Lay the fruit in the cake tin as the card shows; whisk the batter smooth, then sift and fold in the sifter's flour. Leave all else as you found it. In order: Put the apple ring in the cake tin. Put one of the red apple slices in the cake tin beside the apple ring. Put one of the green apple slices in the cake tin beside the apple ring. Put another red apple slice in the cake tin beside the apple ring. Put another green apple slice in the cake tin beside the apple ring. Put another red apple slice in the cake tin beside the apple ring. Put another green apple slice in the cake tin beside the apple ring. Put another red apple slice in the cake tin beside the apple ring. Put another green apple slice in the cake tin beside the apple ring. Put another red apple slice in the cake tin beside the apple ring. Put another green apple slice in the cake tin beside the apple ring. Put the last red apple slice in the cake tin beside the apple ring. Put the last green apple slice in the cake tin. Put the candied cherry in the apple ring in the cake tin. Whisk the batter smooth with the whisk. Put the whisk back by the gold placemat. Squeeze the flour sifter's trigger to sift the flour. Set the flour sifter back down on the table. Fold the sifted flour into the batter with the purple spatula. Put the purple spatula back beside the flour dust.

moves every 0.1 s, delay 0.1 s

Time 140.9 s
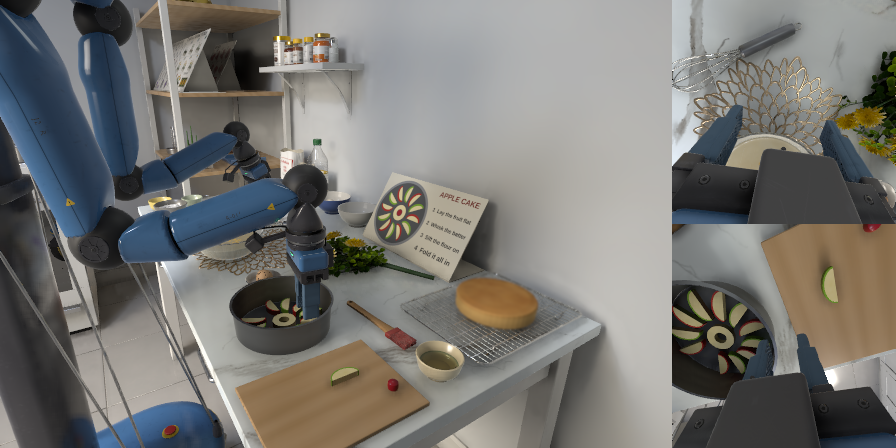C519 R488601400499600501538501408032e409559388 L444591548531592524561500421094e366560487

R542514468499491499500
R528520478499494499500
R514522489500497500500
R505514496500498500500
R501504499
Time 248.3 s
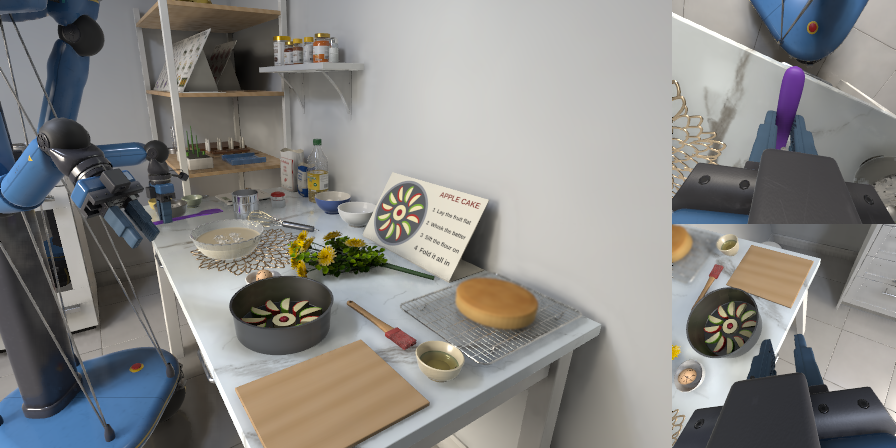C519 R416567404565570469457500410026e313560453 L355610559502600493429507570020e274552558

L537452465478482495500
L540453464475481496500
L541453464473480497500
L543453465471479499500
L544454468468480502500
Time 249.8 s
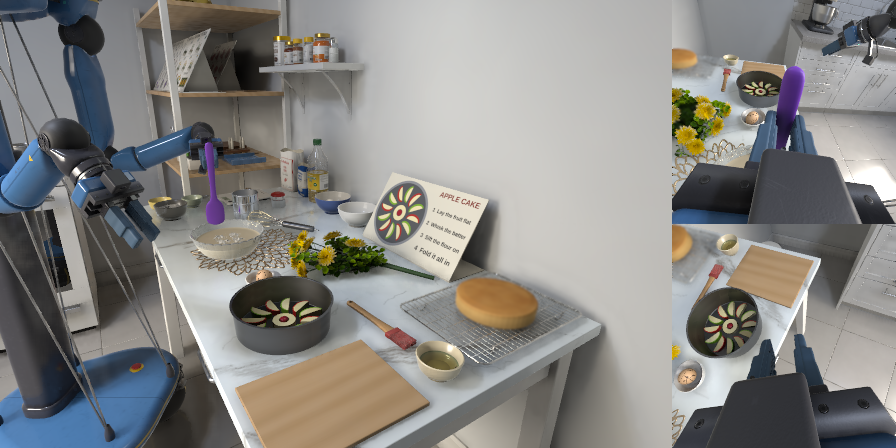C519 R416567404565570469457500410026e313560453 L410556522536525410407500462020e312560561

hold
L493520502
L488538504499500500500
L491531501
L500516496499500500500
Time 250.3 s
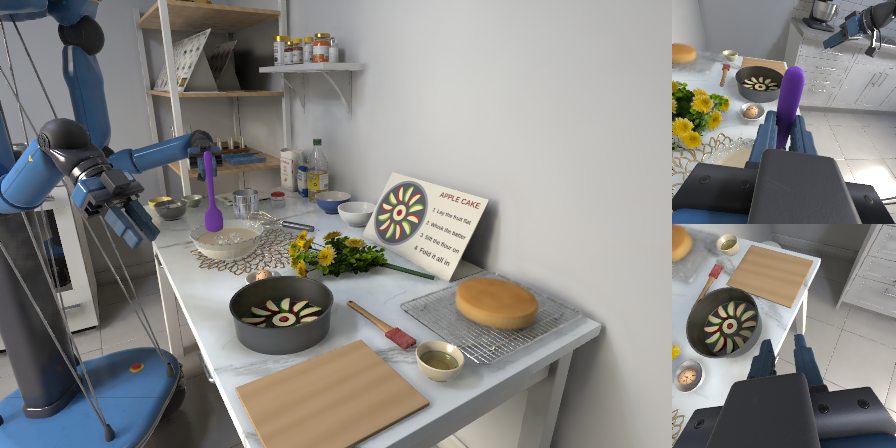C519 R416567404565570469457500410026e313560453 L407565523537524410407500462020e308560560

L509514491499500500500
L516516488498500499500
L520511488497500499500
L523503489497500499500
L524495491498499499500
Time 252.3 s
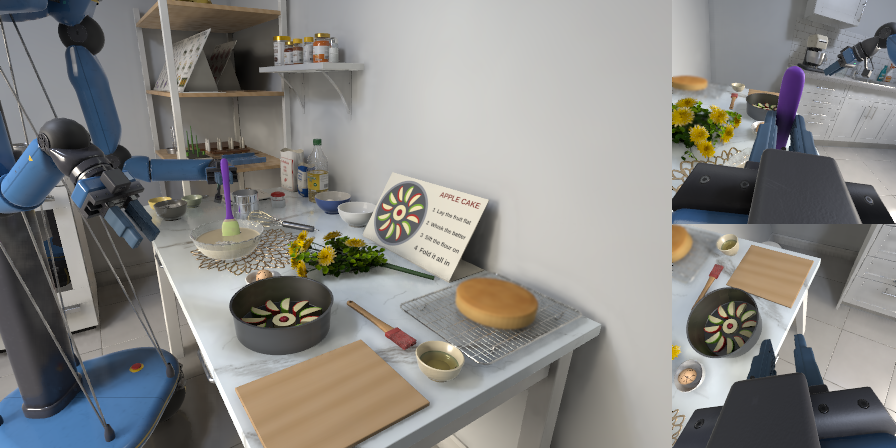C519 R416567404565570469457500410026e313560453 L414570537538495408408499462020e318560563

L517486487519500508500
L515524488515499506500
L505537486507500503500
L495530481
L491516475498500499500
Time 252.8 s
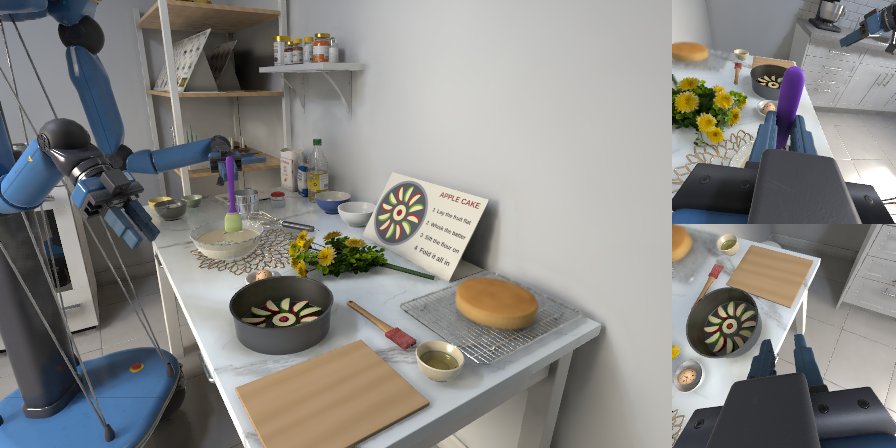C519 R416567404565570469457500410026e313560453 L420569530536524410407500462020e321560563

L492504472496500498500
L498499472496500498500
L505497474496500499500
L510494478496500499500
L510487484495500498500
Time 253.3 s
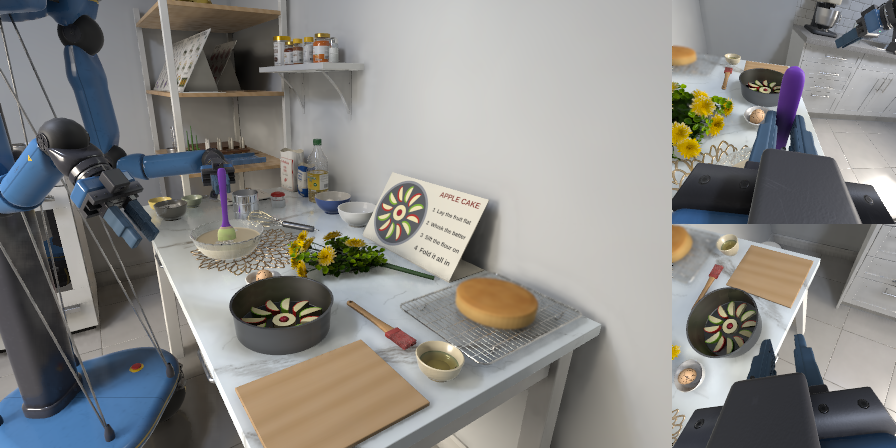C519 R416567404565570469457500410026e313560453 L419573516537518409407500462020e317560561

L500466498488499495500
L488453511481499492500
L484481515481500492500
L486518513484500493500
L491531514
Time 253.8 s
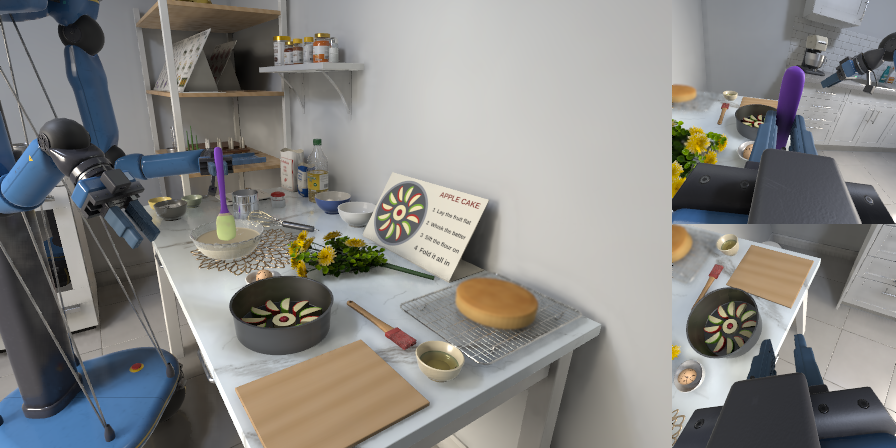C519 R416567404565570469457500410026e313560453 L417560515538493408407500462020e315560561

L494526515499500500500
L496517518503501501500
L496510521504500501500
L497504524504500502500
L499499526503500502500
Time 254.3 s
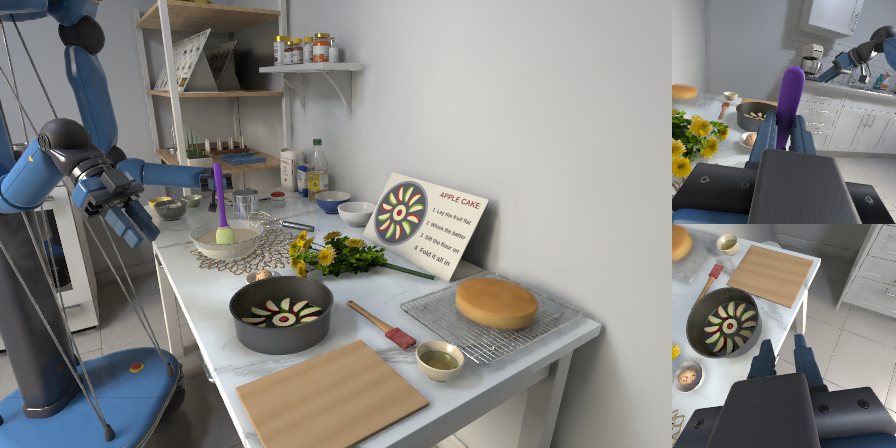C519 R416567404565570469457500410026e313560453 L414572525538488408408500462019e315560561

L502494525503500501500
L506488521505500502500
L516470506512500505500
L523455492517500507500
L516466491512500504500
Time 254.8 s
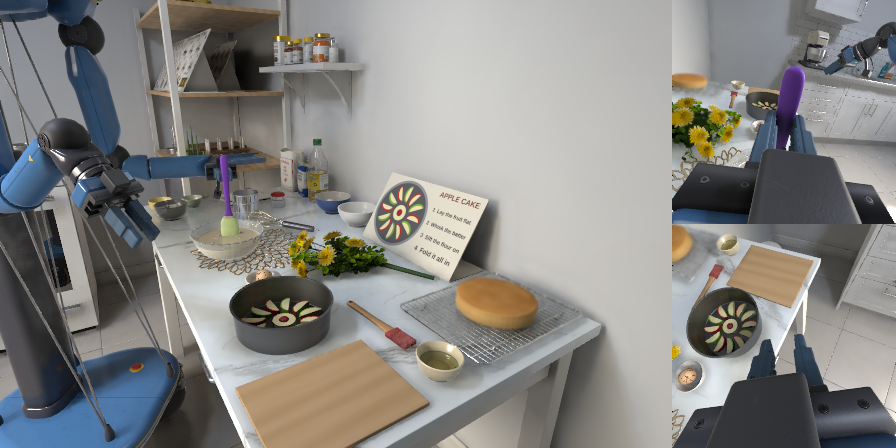C519 R416567404565570469457500410026e313560453 L417566535538501408408499462019e319560563

L506487497
hold
hold
hold
hold
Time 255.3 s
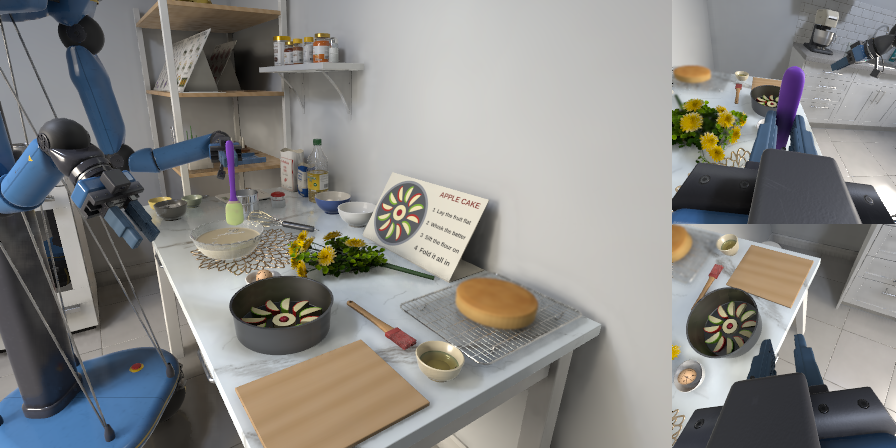C519 R416567404565570469457500410026e313560453 L421557533538512408408500462019e323560564

L500500499
L500501499
hold
hold
hold
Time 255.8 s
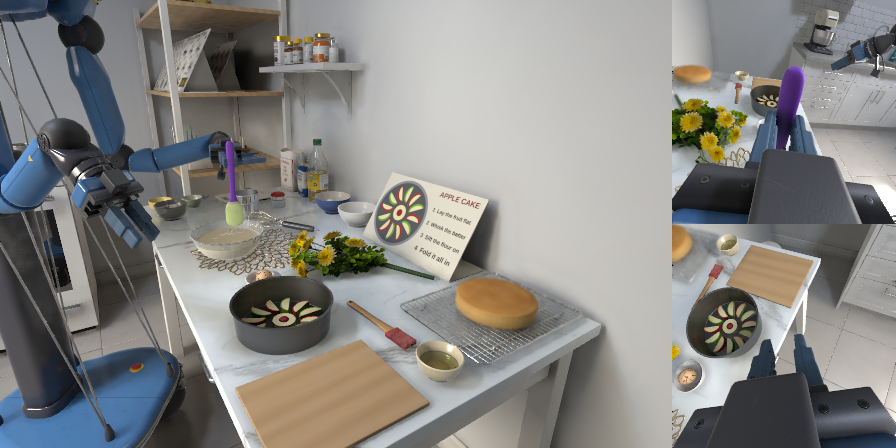C519 R416567404565570469457500410026e313560453 L421557533538512408408500462019e323560564

hold
hold
hold
hold
hold
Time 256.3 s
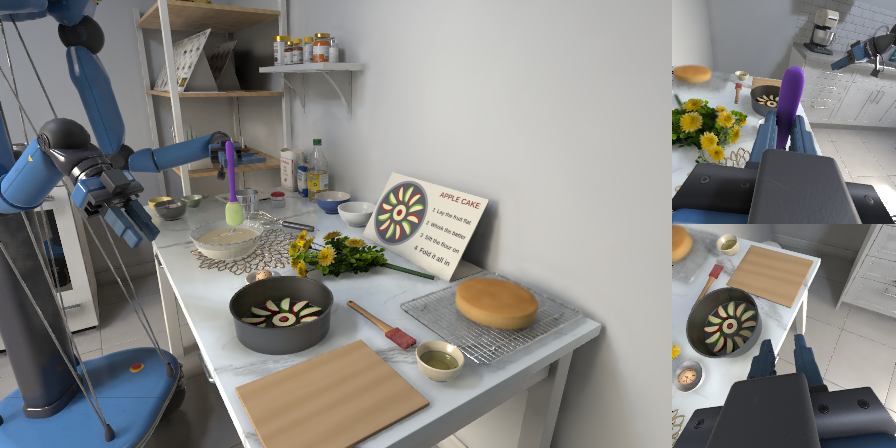C519 R416567404565570469457500410026e313560453 L421557533538512408408500462019e323560564

L508517496507500503500
L515533492512500505500
L512528491508500504500
L505517491502500501500
L500514487499500499500
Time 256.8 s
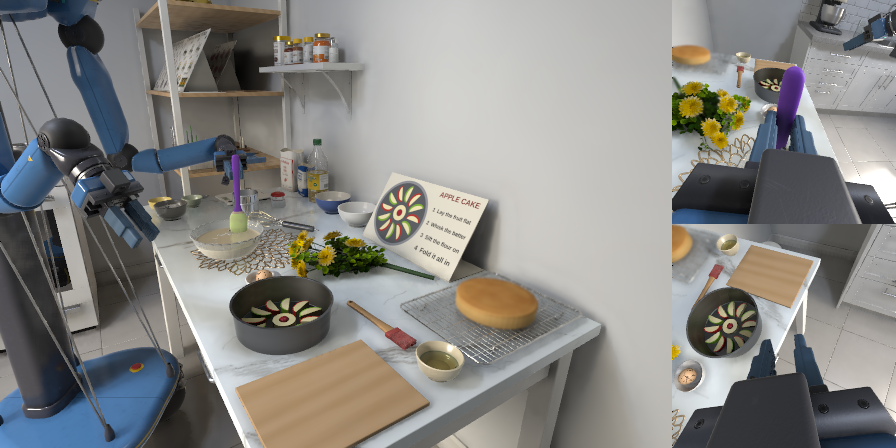C519 R416567404565570469457500410026e313560453 L425567530537523410407499462019e326559564

L496515482498500499500
L493510478497500499500
L491503476497500499500
L490495477497500499500
L487487480496500498500
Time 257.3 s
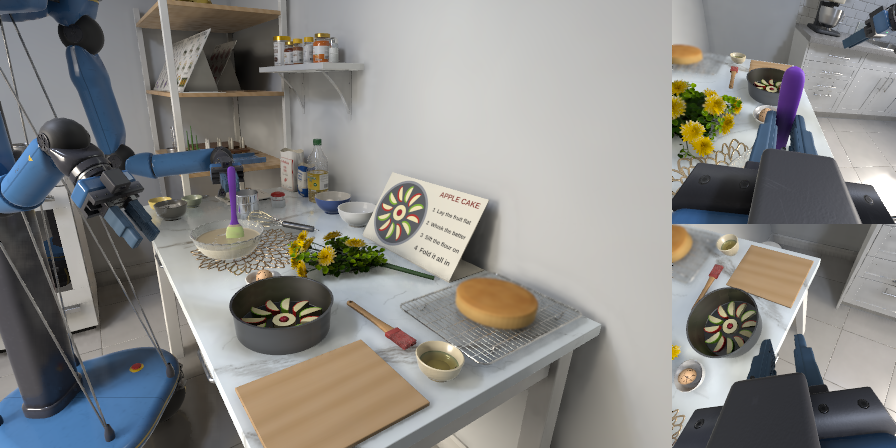C519 R416567404565570469457500410026e313560453 L423573520537519409407500462019e322560562

L480466492489500495500
L472452505481500493500
L472480510480500492500
L477517509484500493500
L486527510491500496500
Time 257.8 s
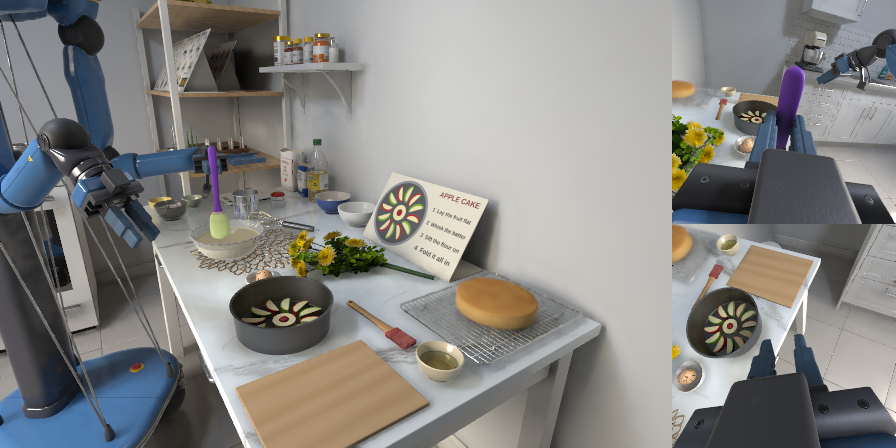C519 R416567404565570469457500410026e313560453 L412560517538495408407500462019e310560560

L494519512498500499500
L498515516502500501500
L499514520503500502500
L501509523504500502500
L504503524504501501500
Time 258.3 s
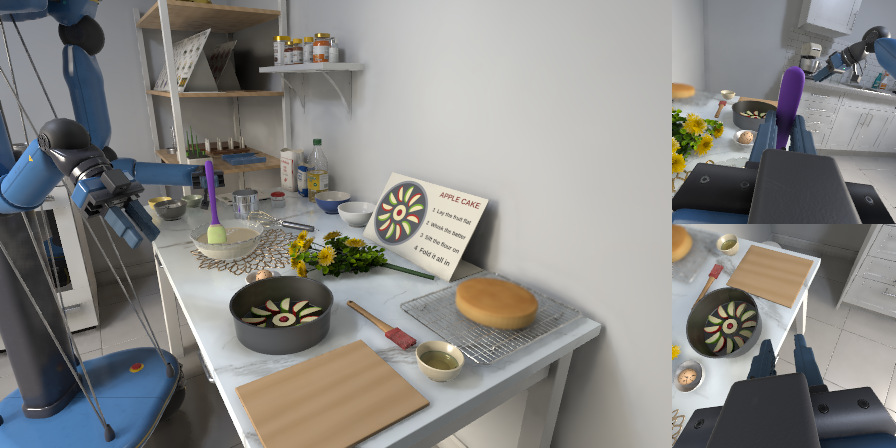C519 R416567404565570469457500410026e313560453 L408571525538489408408499462019e310560560

L506496523503501501500
L506489520504500502500
L503473504510500504500
L499459486516500506500
L496477479517500507500
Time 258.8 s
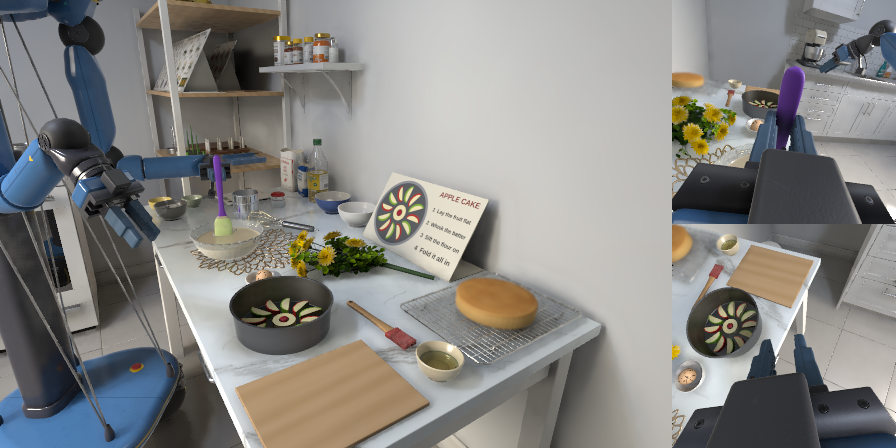C519 R416567404565570469457500410026e313560453 L410566535538500407407499462019e313560561

L496514481516500506500
L503535485510500504500
L514535489503500501500
L522523490498500500500
L524508487497500499500
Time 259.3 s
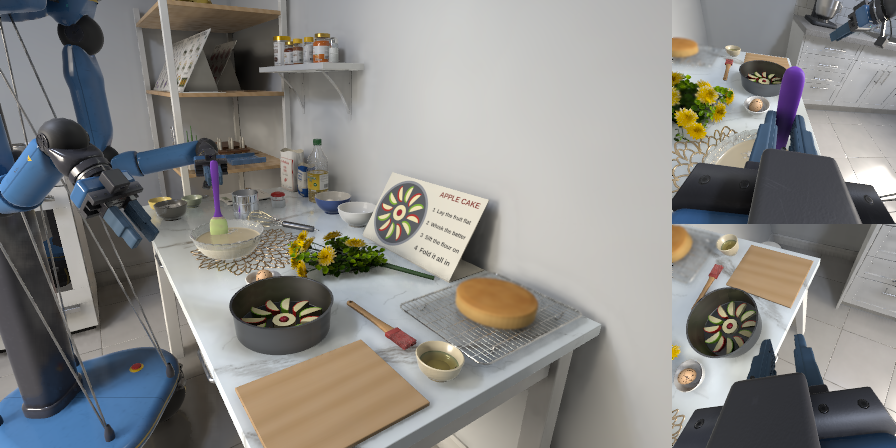C519 R416567404565570469457500410026e313560453 L412571525537524410407500462019e312560561

L521500482497500498500
L516498479496499498500
L510495478496499499500
L505491478496500499500
L503475491492500496500
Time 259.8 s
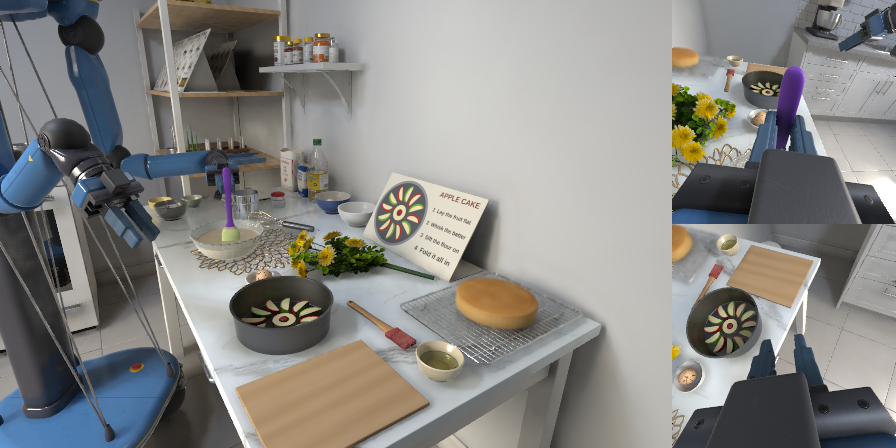C519 R416567404565570469457500410026e313560453 L422573516537517409408499462019e320560562

L502453510484500493500
L501467520480500492500
L500507520482500492500
L498529518488500495500
L496529515496500499500
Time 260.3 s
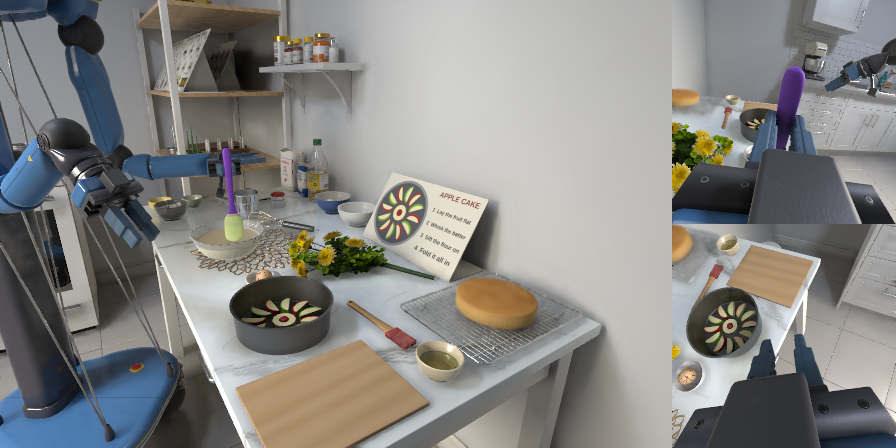C519 R416567404565570469457500410026e313560453 L423562519537488408407500462019e322560562

L492520515502500501500
L488511517504500501500
L484506518504500501500
L482502518503500502500
L481497517503500502500
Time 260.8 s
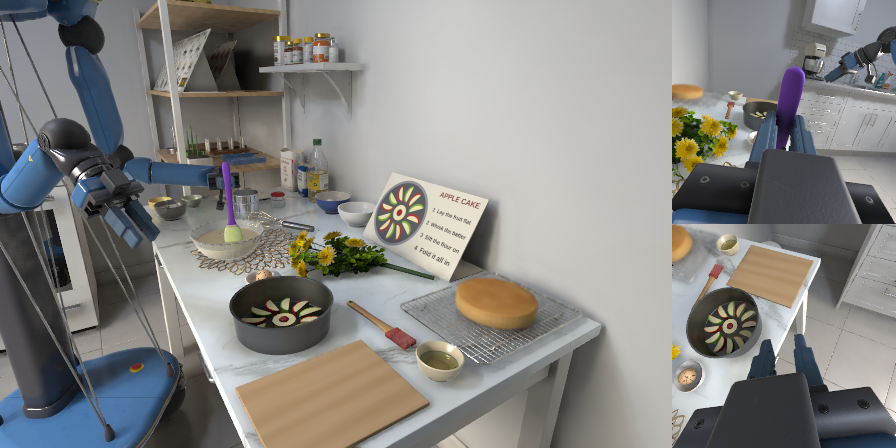C519 R416567404565570469457500410026e313560453 L418572528538488408407500462019e320560563

L481492515504500501500
L484479503507501503500
L488463485513501506500
L492459478515500506500
L495475487509500503500
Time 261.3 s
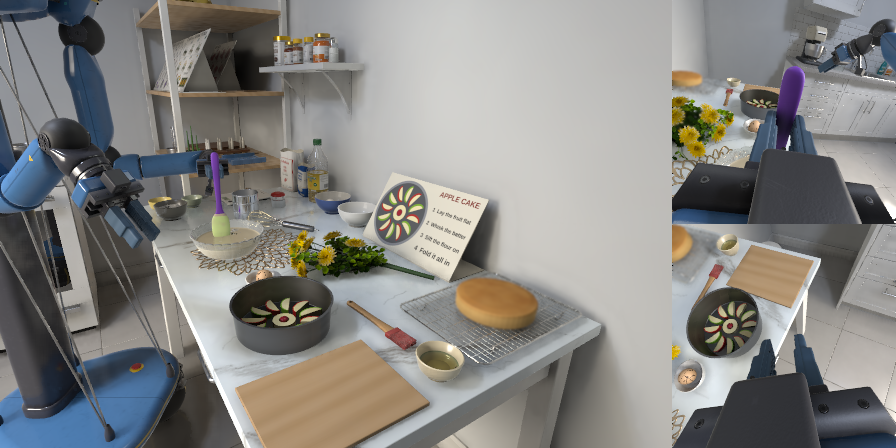C519 R416567404565570469457500410026e313560453 L409563531538504407407499462019e311560560

L499492496
hold
L501500501
hold
hold
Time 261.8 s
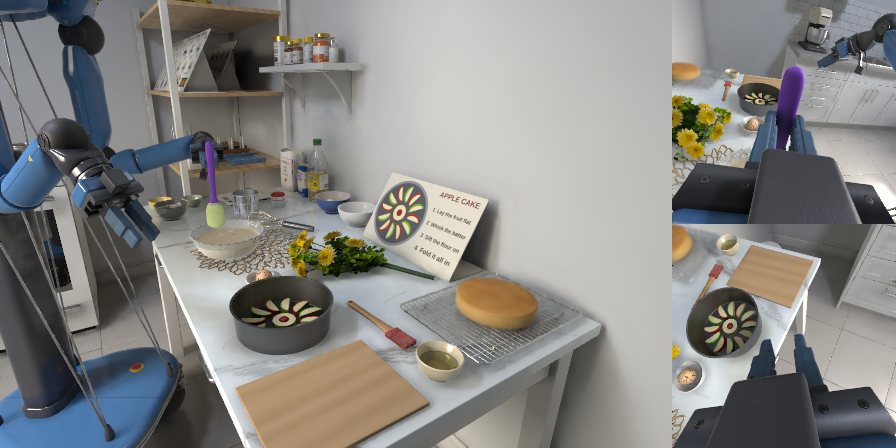C519 R416567404565570469457500410026e313560453 L408557528537512408407499462019e310560560

hold
hold
hold
hold
hold
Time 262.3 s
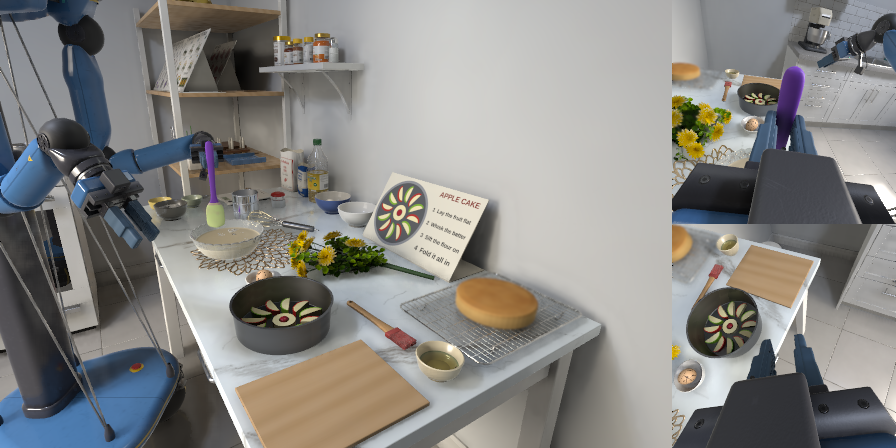C519 R416567404565570469457500410026e313560453 L408557528537512408407500462019e310560560

L497519491506500502500
L494535483512500504500
L496529484508500503500
L501517489
L509515491499500500500
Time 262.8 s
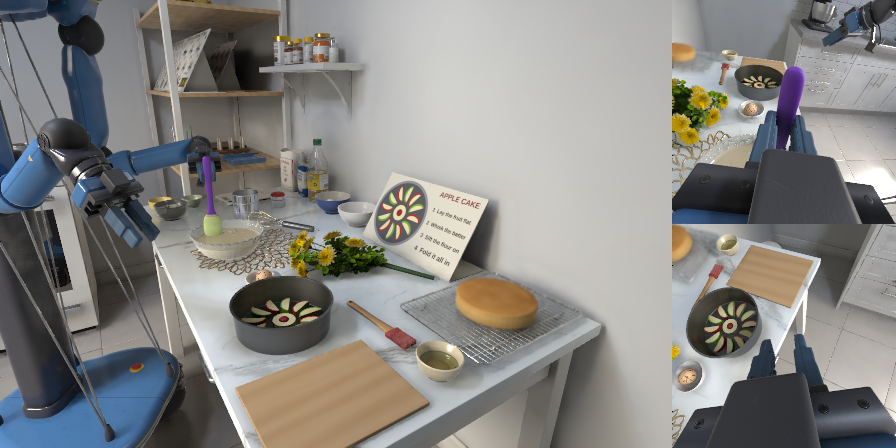C519 R416567404565570469457500410026e313560453 L406567523537523410407500462019e307560560

L516516490498500499500
L521510489497500499500
L523502489497499499500
L523495490498499499500
L522487494496500498500
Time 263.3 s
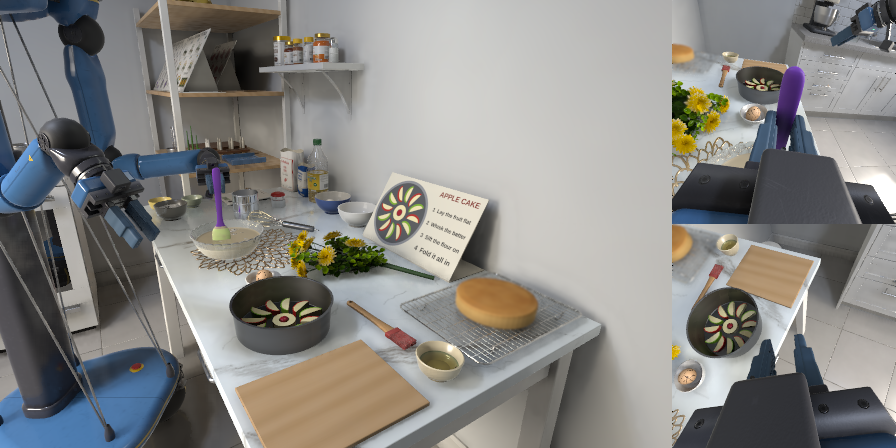C519 R416567404565570469457500410026e313560453 L415573517537519409407500462019e314560561

L519466509489500495500
L516453523482500493500
L513481526481500492500
L510517522484500493500
L504526517491500497500
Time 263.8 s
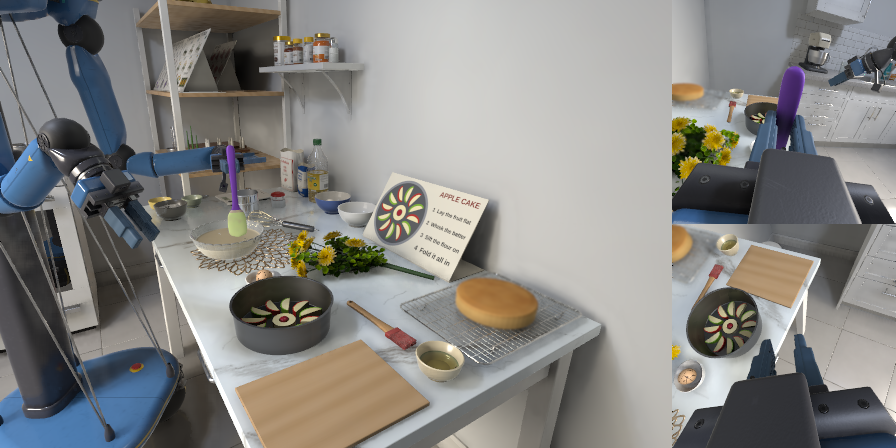C519 R416567404565570469457500410026e313560453 L425560523537495407407500462019e325560563

L497519513
L490516512502500501500
L485515514504500501500
L481509515504500501500
L479502514503500502500
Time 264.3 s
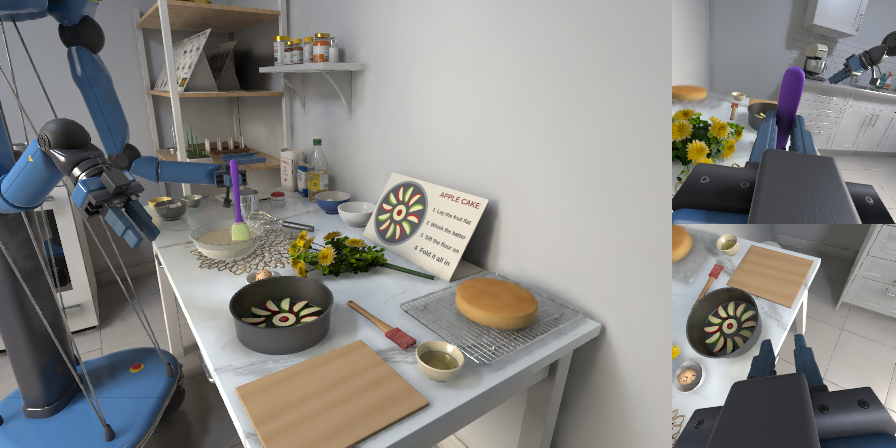C519 R416567404565570469457500410026e313560453 L423571531538489408407500462019e326559564

L479496513503500502500
L482488510504500501500
L497469499511500504500
L513458489518501508500
L518486487519501508500
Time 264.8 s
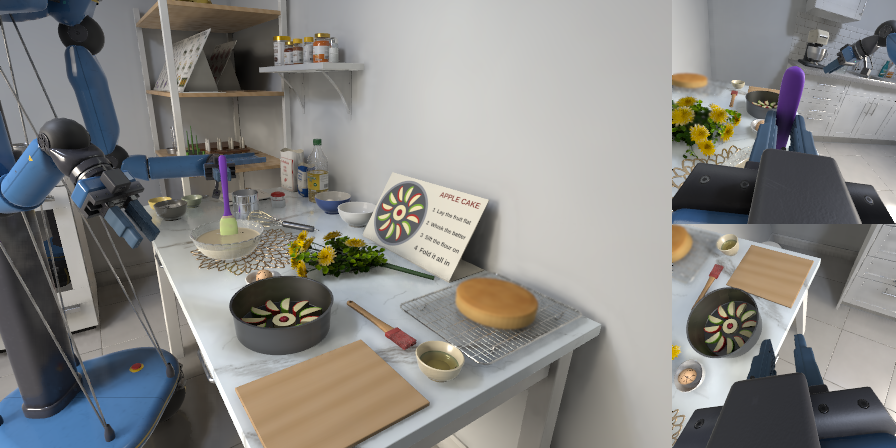C519 R416567404565570469457500410026e313560453 L415566536538501408408500462019e317560562

L514524488515500506500
L505537486507499503500
L495530481501499500500
L491516476498500499500
L492504472497500499500
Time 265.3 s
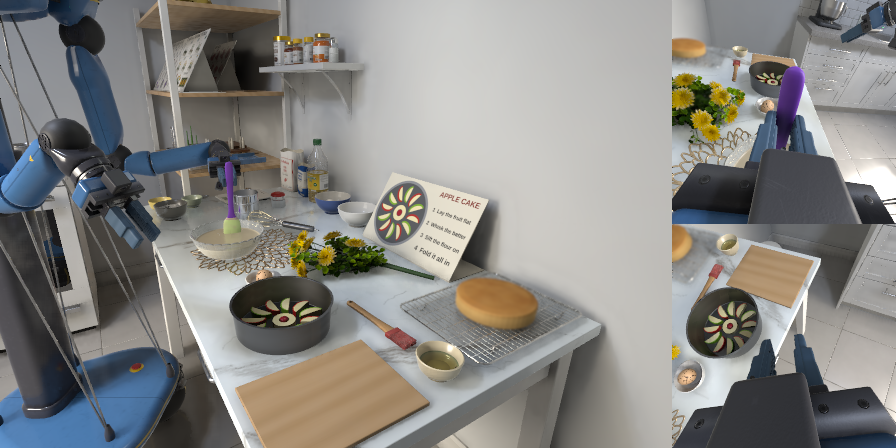C519 R416567404565570469457500410026e313560453 L420572528537524410408500462019e320560562

L498499472496500498500
L505498474496500498500
L510494478496500499500
L510486483495500498500
L500466497488500495500
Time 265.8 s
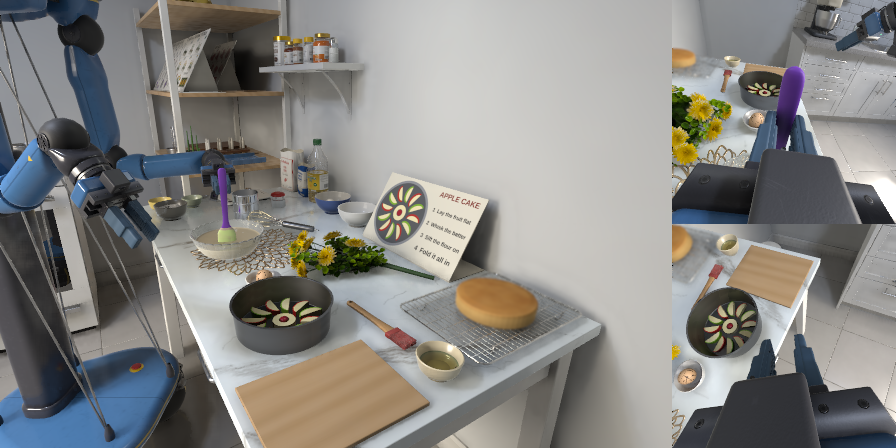C519 R416567404565570469457500410026e313560453 L420572513537517409407500462019e318560561

L488453511481500492500
L484482515481500492500
L486519514484500493500
L490531514
L494526515499500500500
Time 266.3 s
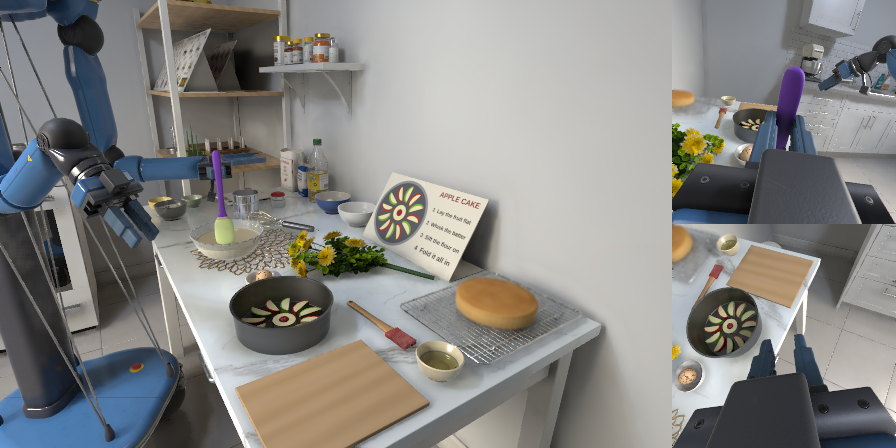C519 R416567404565570469457500410026e313560453 L415564517538486408407500462019e315560561

L496517518503500501500
L496509522504500501500
L497503524504500502500
L500499525503500502500
L503495525503500501500
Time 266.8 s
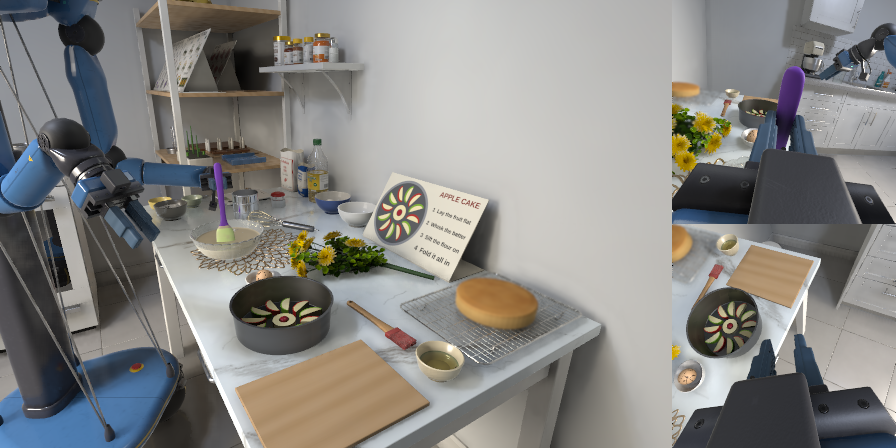C519 R416567404565570469457500410026e313560453 L413572528538489408408500462019e315560561

L506488521505500502500
L515470506512501505500
L523455492517501507500
L517466491512500504500
hold
